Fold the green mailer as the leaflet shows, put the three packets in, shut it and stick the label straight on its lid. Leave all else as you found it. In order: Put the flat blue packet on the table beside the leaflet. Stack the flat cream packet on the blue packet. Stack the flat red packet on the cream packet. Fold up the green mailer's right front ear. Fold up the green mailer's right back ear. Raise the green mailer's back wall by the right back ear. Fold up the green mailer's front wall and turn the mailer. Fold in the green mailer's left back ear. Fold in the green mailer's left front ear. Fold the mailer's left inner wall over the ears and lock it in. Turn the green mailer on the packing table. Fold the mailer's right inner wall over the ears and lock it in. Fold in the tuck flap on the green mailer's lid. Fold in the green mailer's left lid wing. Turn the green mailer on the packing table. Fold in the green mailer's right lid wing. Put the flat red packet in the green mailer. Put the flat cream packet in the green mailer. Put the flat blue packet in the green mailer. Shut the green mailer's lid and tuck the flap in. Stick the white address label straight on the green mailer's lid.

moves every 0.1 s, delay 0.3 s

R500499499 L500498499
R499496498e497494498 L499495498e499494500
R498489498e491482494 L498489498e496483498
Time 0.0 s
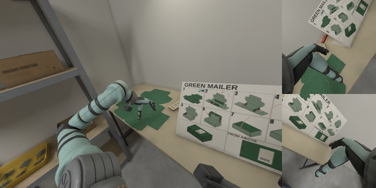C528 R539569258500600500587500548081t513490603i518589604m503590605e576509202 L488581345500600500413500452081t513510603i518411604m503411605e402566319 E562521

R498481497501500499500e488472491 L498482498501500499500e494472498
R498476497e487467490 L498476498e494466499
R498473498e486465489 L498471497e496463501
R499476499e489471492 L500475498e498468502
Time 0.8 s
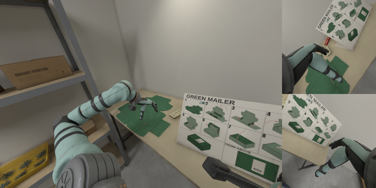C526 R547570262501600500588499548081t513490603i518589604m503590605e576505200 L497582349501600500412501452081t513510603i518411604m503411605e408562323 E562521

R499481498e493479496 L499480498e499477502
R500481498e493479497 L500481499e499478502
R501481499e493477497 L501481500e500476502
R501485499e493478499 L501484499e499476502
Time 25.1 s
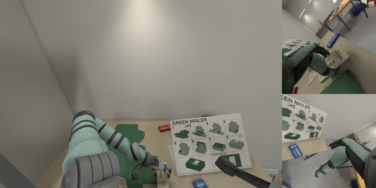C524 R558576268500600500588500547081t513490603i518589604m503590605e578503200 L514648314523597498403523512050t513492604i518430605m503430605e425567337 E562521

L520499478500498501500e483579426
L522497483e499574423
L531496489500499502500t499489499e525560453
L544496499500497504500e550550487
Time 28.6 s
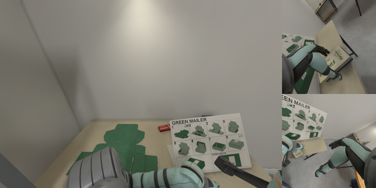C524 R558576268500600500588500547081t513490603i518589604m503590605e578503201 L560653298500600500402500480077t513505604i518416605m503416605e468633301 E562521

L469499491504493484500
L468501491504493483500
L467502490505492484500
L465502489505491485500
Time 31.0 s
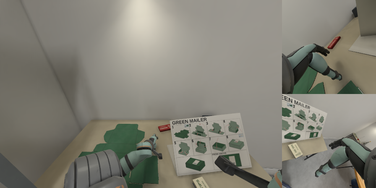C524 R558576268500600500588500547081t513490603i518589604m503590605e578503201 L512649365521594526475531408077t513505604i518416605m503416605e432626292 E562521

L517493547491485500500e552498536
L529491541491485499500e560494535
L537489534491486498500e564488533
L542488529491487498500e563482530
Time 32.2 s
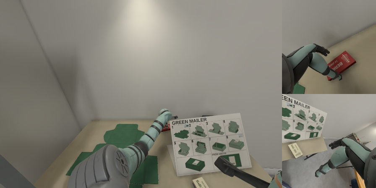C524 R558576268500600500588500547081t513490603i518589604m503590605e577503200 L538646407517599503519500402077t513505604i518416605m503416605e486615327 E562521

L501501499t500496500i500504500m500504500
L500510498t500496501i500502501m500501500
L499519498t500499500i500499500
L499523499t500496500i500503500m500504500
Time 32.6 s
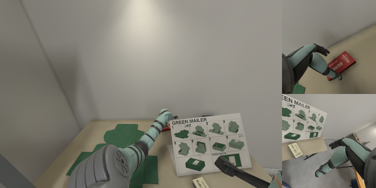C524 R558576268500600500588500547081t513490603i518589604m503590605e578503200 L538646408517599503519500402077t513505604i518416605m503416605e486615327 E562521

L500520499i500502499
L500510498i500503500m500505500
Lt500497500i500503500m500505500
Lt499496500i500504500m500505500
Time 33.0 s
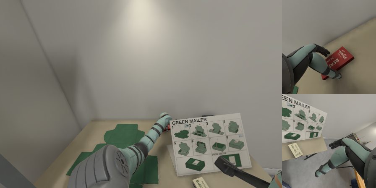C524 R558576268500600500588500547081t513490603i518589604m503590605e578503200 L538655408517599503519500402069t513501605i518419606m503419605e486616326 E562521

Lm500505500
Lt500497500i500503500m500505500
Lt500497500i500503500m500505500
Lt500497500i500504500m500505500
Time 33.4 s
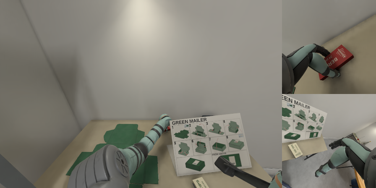C524 R558576268500600500588500547081t513490603i518589604m503590605e578503200 L538657407517599503519500402060t513497605i518423606m503425605e485616326 E562521

Lt500497500m500505500
Lt500501500i500503500m500500499
Li500504500m500499500
hold
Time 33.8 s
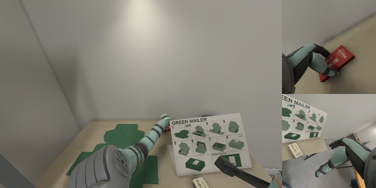C524 R558576268500600500588500547081t513490603i518589604m503590605e578503200 L538657407517599503519500402054t513495605i517427606m503430605e485616326 E562521

Li500504500
Lt500497500i500500499m500501500
Lt500492500i500502500m500503500
Lt501488500i500505500m500504500
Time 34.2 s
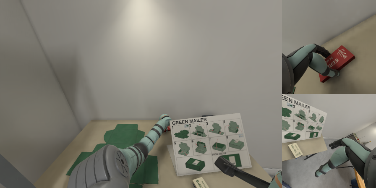C524 R558576268500600500588500547081t513490603i518589604m503590605e578503200 L538657407517599503519500402054t513496605i517430606m503429605e485616326 E562521

Li500506500m500504499
Lt501489499i500508499m500505499
hold
hold
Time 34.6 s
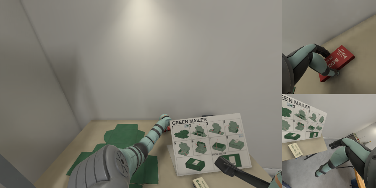C524 R558576268500600500588500547081t513490603i518589604m503590605e578503200 L538657407517599503519500402051t513494605i518430606m503430606e485616326 E562521

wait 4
L499497499
hold
hold
L497479497500502500500
L493463494500505500500
L486472489501510500500e478505499
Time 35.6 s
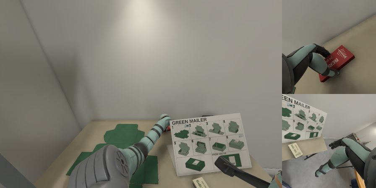C524 R558576268500600500588500547081t513490603i518589604m503590605e578503200 L538657407517599503519500402050t513494604i518431605m503431605e485616326 E562521

L481487486503515500500
L478496486503518500500
L477500485502518500500
L478500485503518500500
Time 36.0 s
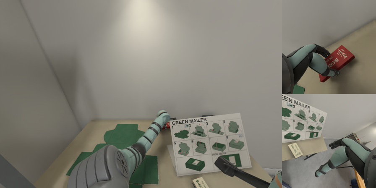C524 R558576268500600500588500547081t513490603i518589604m503590605e577503200 L535647405517598503510501401050t513494604i518431605m503431605e480618326 E562521

L478500485503518499500
L478500484502518499500
L479500483502518499500
L482501480502518499500
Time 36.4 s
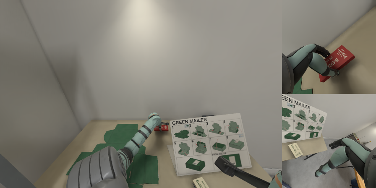C524 R558576268500600500588500547081t513490603i518589604m503590605e578503200 L526647399518598503483506402050t513494604i518431605m503431605e463621322 E562521

L484500478502518499500
L487500477502518498500
L490499476502518498500
L494499474502518498500
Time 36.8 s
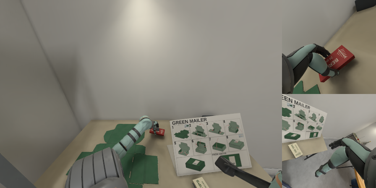C524 R558576268500600500588500547081t513490603i518589604m503590605e578503200 L517648392519598501457510410050t513494604i518431605m503431605e446619319 E562521

L497499473502518498500
L499499473501519498500t499489500
L501498473501519498500
L501498472501518498500
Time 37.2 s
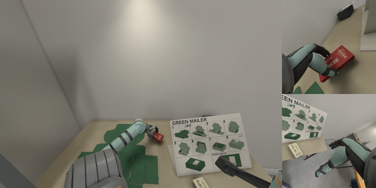C524 R558576268500600500588500547081t513490603i518589604m503590605e578503200 L513648381522598499435514426050t513494604i518431605m503431605e434616315 E562521

L501499472501518497500
L501499473501518497500
L501498473500518498500e495498497
L501499472500518498500
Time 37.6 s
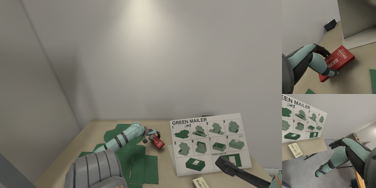C524 R558576268500600500588500547081t513490603i518589604m503590605e578503200 L513648369524597495417518447050t512494605i518431605m503431605e427612313 E562521

L501499472500518498500t502489499
L501498472500518498500
L501498471500518498500
L502499468500516498500
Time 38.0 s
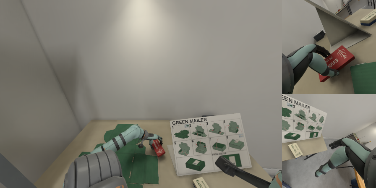C524 R558576268500600500588500547081t513490603i518589604m503590605e578503200 L514649357525596490406521472050t512494605i518431605m503431605e424611311 E562521

L502499462500513498500
L502499455499509497500
L502498450499505497500e491508474
L502498448500502498500e491508470
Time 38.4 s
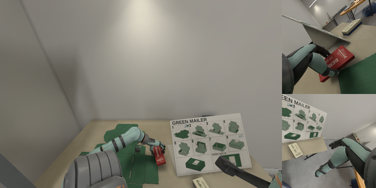C524 R558576268500600500588500547081t513490603i518589604m503590605e578503200 L514649344525596484403524497050t513494604i518431605m503431605e423610310 E562521

L503498448500502498500e492507470
L503498449e494507469
L506499450499501499500e498508469
L518498456e510514478
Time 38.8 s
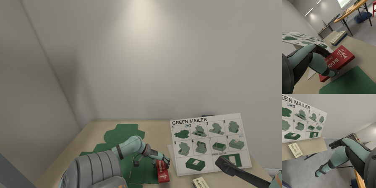C524 R558576268500600500588500547081t513490603i518589604m503590605e578503200 L515649323526595482404528506050t513494604i518431605m503431605e418613300 E562521

L530496465499499501500e524523488
L541496480500496505500e540530500
L548495494500493508500e554532509
L547495500500490511500e560528511
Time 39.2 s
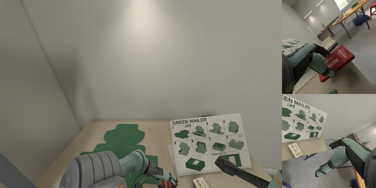C524 R558576268500600500588500547081t513490603i518589604m503590605e578503201 L520649302528594481405530507050t513494604i518431605m503431605e419618287 E562521

L542495501499488513500e561522510
L538494501499488513500e560516508
L535495500499489512500
L531496500499492508500
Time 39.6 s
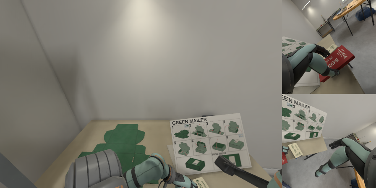C524 R558576268500600500588500547081t513490603i518589604m503590605e578503201 L539648297518597483402518497050t513494604i518431605m503431605e441631289 E562521

L527497500500496503500
L517502500
L507507499
L501505499
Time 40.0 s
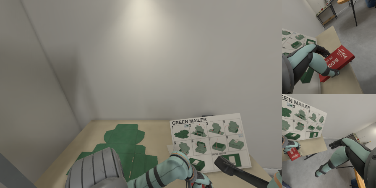C524 R558576268500600500588500547081t513490603i518589604m503590605e578503201 L555646298504598483402501481050t513494604i518431605m503431605e465636292 E562521

L499501499500500500500
hold
hold
Lt500492500i500505500
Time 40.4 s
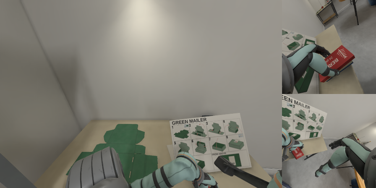C524 R558576268500600500588500547081t513490603i518589604m503590605e578503201 L560649298503599483402500480050t513494604i518431605m503431605e469636292 E562521

Lt500497500i500502500m500501500
Lt500501500i500499500m500499500
Lt500501500i500499500m500498500
Lt500502500i500498500m500498500
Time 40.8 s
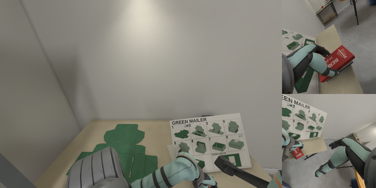C524 R558576268500600500588500547081t513490603i518589604m503590605e578503201 L560649298503599483402500480051t513494604i518431605m503431605e469636292 E562521

Lt500502500i500497500m500497500
Lt500505500i500493500m500494500
Lt500510500i500488500m500488500
Lt500508500
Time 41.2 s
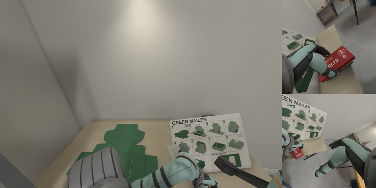C524 R558576268500600500588500547081t513490603i518589604m503590605e578503201 L560649298503599483402500480055t513496604i518429605m503429605e469636292 E562521

hold
hold
hold
hold
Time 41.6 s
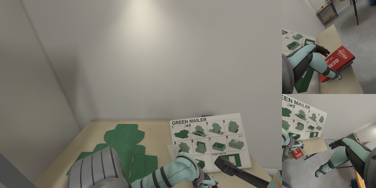C524 R558576268500600500588500547081t513490603i518589604m503590605e578503201 L559649298503599483402500480075t513505604i518418605m503418605e469636292 E562521

hold
L500495499
L500477499503499500500e509497511
L499459499506499501500e518494521
L498452499510498503500
L497454500513497503500
